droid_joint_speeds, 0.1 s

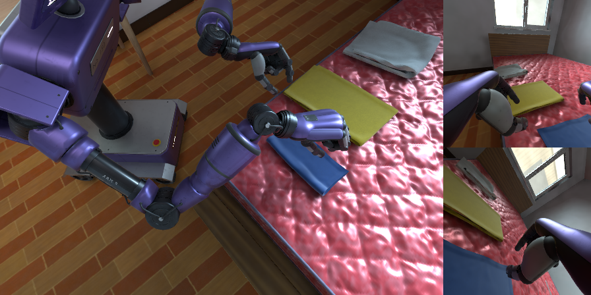R joints 74 24 -35 95 13 -67 13, 1100 -274 522, 45 -18 -88, 87 33 37, 33, tips 26 41 218, 27 124 219, 11 76 130, -17 70 116, -37 68 104. L joints 109 19 -86 110 26 -99 137, 920 -8 587, 48 -38 -79, -73 -67 -11, 33, tips 26 -40 218, 27 -123 220, 11 -76 130, -17 -70 116, -37 -68 104. Torso joints 12. Camera 836 -744 1363, -16 48 -86, 99 8 -13

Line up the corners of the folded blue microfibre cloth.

[-0.21, -0.16, 0.19, 0.27, -0.30, -0.27, 0.61, 0.80, 0.000, 0.000, 0.000, 0.000, 0.000, 0.000, 0.000, 0.000, 0.000, 0.000, 0.000, 0.000, 0.000, 0.000, 0.000, -0.05, 0.41, 0.13, 0.50, 0.21, -0.09, 0.04, 0.80, 0.000, 0.000, 0.000, 0.000, 0.000, 0.000, 0.000, 0.000, 0.000, 0.000, 0.000, 0.000, 0.000, 0.000, 0.000, 0.003]
